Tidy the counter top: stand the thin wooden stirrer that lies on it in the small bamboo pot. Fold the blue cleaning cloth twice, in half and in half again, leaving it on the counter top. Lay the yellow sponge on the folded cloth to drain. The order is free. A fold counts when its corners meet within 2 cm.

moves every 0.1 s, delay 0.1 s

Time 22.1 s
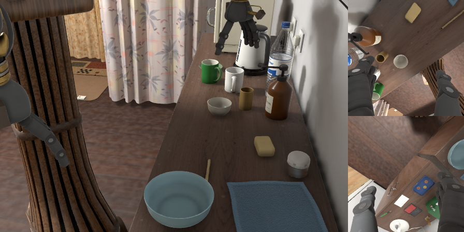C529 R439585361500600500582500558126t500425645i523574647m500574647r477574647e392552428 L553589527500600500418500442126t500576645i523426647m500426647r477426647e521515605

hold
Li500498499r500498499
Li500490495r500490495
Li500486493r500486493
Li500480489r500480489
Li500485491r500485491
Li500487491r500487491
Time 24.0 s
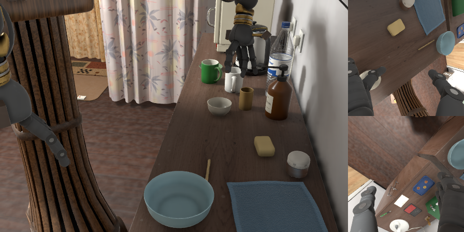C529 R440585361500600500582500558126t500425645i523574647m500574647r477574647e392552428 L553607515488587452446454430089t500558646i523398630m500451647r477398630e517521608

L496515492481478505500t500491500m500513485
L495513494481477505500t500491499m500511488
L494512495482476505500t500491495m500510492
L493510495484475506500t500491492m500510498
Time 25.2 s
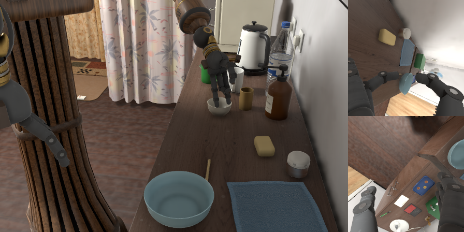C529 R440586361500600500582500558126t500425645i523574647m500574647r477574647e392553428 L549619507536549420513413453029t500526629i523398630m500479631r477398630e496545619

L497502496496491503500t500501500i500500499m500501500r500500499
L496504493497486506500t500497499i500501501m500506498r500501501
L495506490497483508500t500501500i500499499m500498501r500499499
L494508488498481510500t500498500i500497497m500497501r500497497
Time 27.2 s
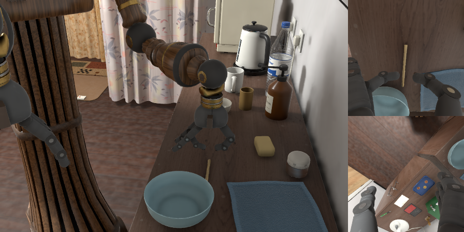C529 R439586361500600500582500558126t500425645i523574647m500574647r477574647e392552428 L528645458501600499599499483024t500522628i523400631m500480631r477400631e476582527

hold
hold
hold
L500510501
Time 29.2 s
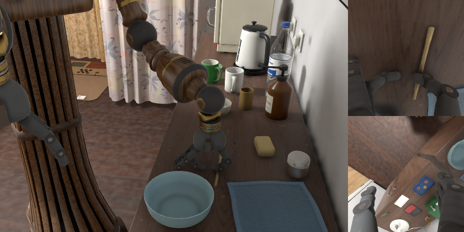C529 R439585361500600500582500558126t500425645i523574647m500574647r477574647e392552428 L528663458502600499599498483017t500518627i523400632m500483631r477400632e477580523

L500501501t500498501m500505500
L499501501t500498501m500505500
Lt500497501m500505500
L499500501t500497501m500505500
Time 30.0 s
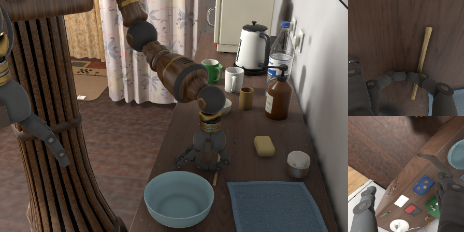C529 R439585361500600500582500558126t500425645i523574647m500574647r477574647e392552428 L528663459500600500598500483000t500510629i523401632m500494631r477401632e477580523

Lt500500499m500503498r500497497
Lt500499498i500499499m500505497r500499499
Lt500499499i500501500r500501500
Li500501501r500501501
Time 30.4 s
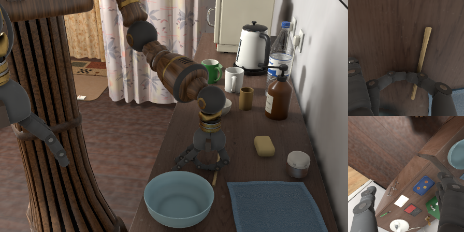C529 R439585361500600500582500558126t500425645i523574647m500574647r477574647e392552428 L528663459500600500598500483000t500509629i523401633m500495631r477402633e477580523

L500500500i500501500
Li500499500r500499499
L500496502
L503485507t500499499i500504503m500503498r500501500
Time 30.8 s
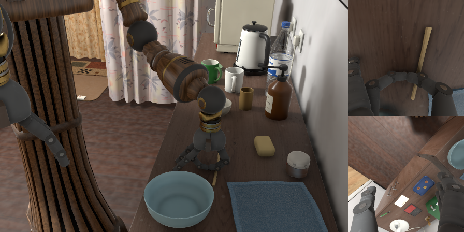C529 R439585361500600500582500558126t500425645i523574647m500574647r477574647e392552428 L528663459500600500598500483000t500509629i523404635m500495631r477403634e477580523

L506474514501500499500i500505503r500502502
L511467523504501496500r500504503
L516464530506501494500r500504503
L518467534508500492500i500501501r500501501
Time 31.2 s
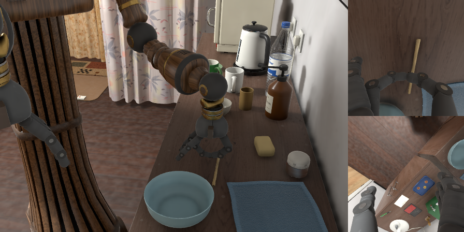C529 R439586361500600500582500558126t500425645i523574647m500574647r477574647e392552428 L531653465503600503598497482000t500509628i523409637m500495631r477405636e476583530

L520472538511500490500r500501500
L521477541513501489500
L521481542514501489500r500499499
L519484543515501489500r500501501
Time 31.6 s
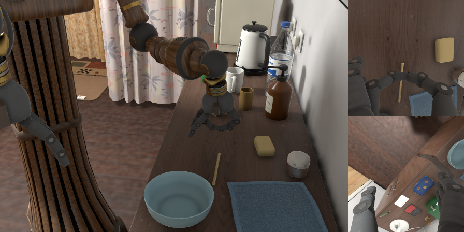C529 R439585361500600500582500558126t500425645i523574647m500574647r477574647e392552428 L540640482517597517597486480000t500509628i523409638m500495631r477408638e477585539

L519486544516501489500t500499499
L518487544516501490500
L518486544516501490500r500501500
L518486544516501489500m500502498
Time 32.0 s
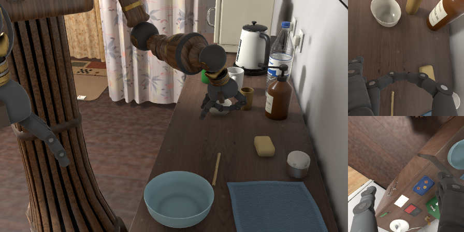C529 R439585361500600500582500558126t500425645i523574647m500574647r477574647e392552428 L548633502533586538594476474000t500510628i523409638m500495631r477409638e477586547

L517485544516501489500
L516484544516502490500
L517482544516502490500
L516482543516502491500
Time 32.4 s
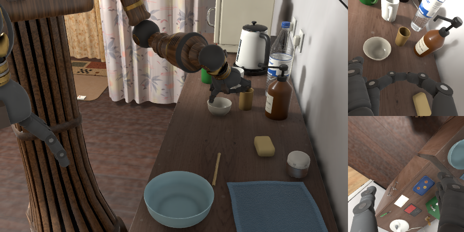C529 R439586361500600500582500558126t500425645i523574647m500574647r477574647e392552428 L556626522546569556588469465000t500510628i523409638m500495630r477409638e477587557

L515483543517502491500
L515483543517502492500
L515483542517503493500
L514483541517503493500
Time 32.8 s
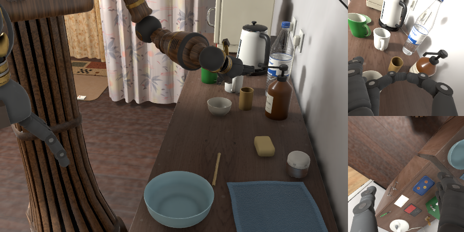C529 R439586361500600500582500558126t500425645i523574647m500574647r477574647e392552428 L564618542556546569583468454000t500510628i523410638m500495630r477409638e479585569

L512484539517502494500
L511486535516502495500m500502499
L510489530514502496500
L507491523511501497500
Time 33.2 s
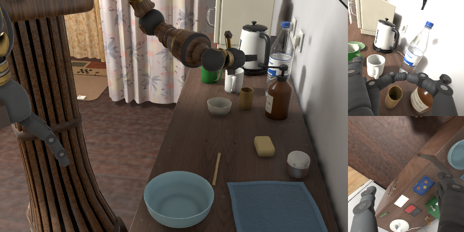C529 R439585361500600500582500558126t500425645i523574647m500574647r477574647e392552428 L570610559562522575578475443000t500510628i523410638m500495630r477409638e481582581

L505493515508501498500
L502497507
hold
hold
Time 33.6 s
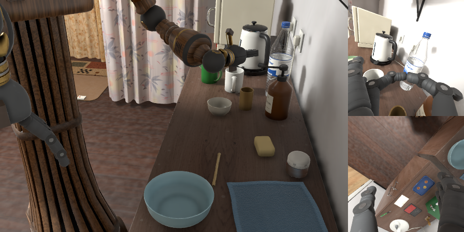C529 R439585361500600500582500558126t500425645i523574647m500574647r477574647e392552428 L572607566564511576576480439000t500510628i523410638m500495630r477409638e482580586

L497504490495499502500
L494510479490498503500t500502500i500498499m500500499r500498499
L491513470487497504500t500507501i500493495m500492500r500494496
L490515465484497506500t500512501i500489492m500485501r500490493
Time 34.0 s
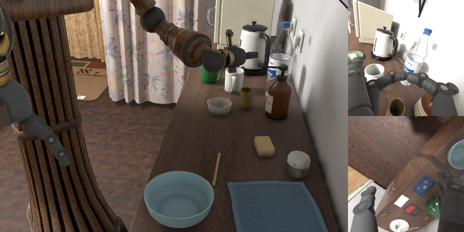C529 R439585361500600500582500558126t500425645i523574647m500574647r477574647e392552428 L571609562562518576578477442000t500510628i523409638m500495630r477409637e481581582

L489516462483497506500t500512501i500490492m500485501r500491493
L488516461484497507500t500508500r500494495
L488516461484498508500m500496500
L488516461484498508500r500497497
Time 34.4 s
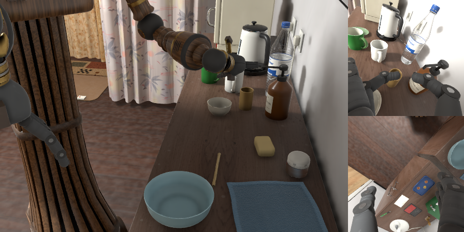C529 R439586361500600500582500558126t500425645i523574647m500574647r477574647e392552428 L566617545556542572583471452023t500521629i523398630m500480631r477399631e480585570

L488516461484497508500r500497497
L487516460484497509500t500499501m500501500
L486516459485498510500
L486516459485498510500t500499500
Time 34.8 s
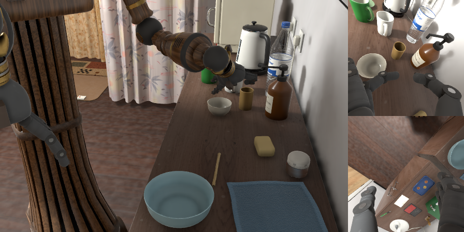C529 R439585361500600500582500558126t500425645i523574647m500574647r477574647e392552428 L560625527546564561588471463025t500523629i523397629m500479631r477399631e480586559

L486516459485499511500
L486515459485499511500
L484515459485499511500
L484515459486499511500
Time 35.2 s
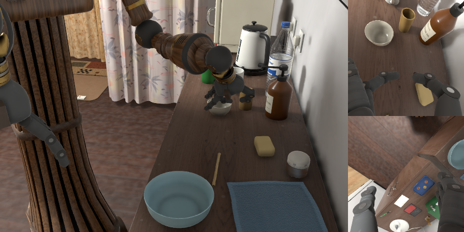C529 R439585361500600500582500558126t500425645i523574647m500574647r477574647e392552428 L554633508533583545593479471024t500522629i523397629m500480631r477399631e480585548

L484515459486499511500
L484515459486499512500
L483517459485500512500
L483517461485500511500
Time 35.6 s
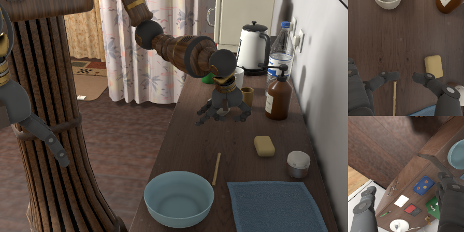C529 R439586361500600500582500558126t500425645i523574647m500574647r477574647e392552428 L546640489517595527596489476024t500522629i523397629m500480631r477399631e481583539

L484517465486499509500
L486517469488499507500
L488514476490499505500
L492510483493499503500
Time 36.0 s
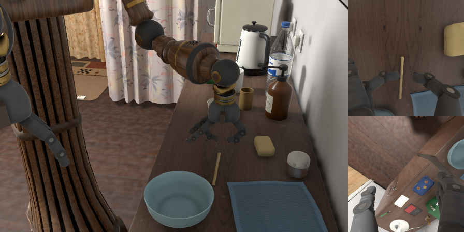C529 R439585361500600500582500558126t500425645i523574647m500574647r477574647e392552428 L539648472503600507598498478024t500522629i523397629m500480631r477399631e482581533

L496505491496499502500
hold
hold
hold
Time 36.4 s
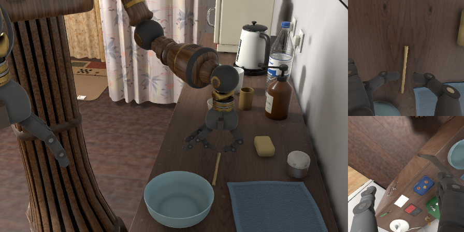C529 R439586361500600500582500558126t500425645i523574647m500574647r477574647e392552428 L537651467500600500598500480024t500522629i523397629m500480631r477399631e482581532

hold
L500499501
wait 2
L499509501500501499500
L498519501
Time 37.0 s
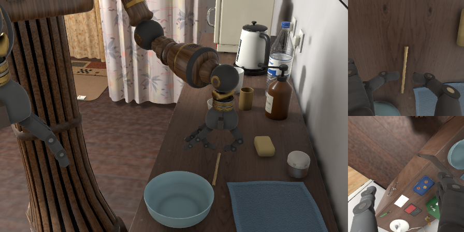C529 R439586361500600500582500558126t500425645i523574647m500574647r477574647e392552428 L537651467500600500598500480024t500522629i523397629m500480631r477399631e482581532

L498522501500501500500
L499521500
L499520500
L500516500
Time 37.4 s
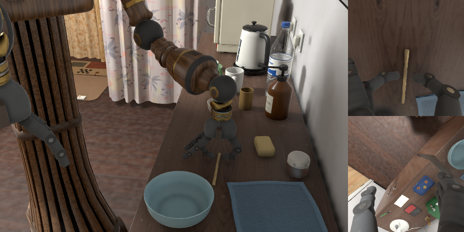C529 R439585361500600500582500558126t500425645i523574647m500574647r477574647e392552428 L536660468500600500598500478024t500522629i523397629m500480631r477400631e481581530

L500508500
L500502500r500498498
Lr500498498
Lm500499501
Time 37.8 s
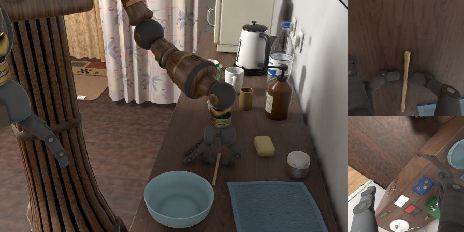C529 R439585361500600500582500558126t500425645i523574647m500574647r477574647e392552428 L536664467500600500598500478023t500521629i523397629m500481630r477399631e482580528

Lt500497501m500503501
Lt500495500m500504500
Lm500505500
L499501501t500496500m500505500
Lm500504500
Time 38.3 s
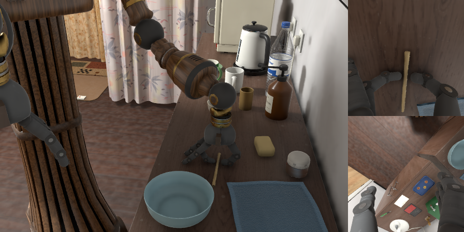C529 R439585361500600500582500558126t500425645i523574647m500574647r477574647e392552428 L536664467500600500598500478015t500518629i523397629m500485630r477399631e482580528

Lt500497500m500504500
Lt500497500m500504500
Lt500496500m500504500
Lt500496500m500504500
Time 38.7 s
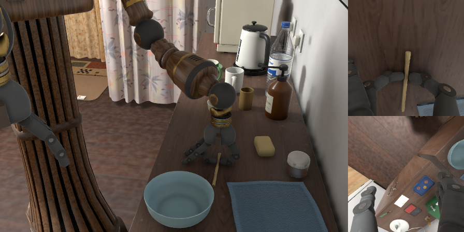C529 R439585361500600500582500558126t500425645i523574647m500574647r477574647e392552428 L536664467500600500598500478008t500515629i523397629m500489630r477399631e482580529

Lt500496500m500504500
Lt500501500m500501500
Lt500499499i500501501m500503498r500499499
Lt500498498i500505504m500506496r500503502
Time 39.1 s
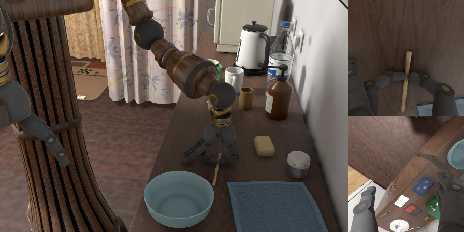C529 R439585361500600500582500558126t500425645i523574647m500574647r477574647e392552428 L536664467500600500598500478004t500513629i523397629m500491630r477399631e482580529

Lt500496498i500508506m500507496r500506505
L500500501t500495498r500508506
Li500506505r500508506
Li500506505r500508506
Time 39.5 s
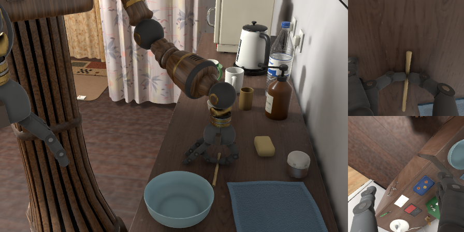C529 R439585361500600500582500558126t500425645i523574647m500574647r477574647e392552428 L536664467499600500598501478002t500512628i523402633m500493629r477403634e482580528

Li500506505m500507497
Li500506505
L501498500500500499500
L502487503501500497500t500495498i500507505m500508496r500506504
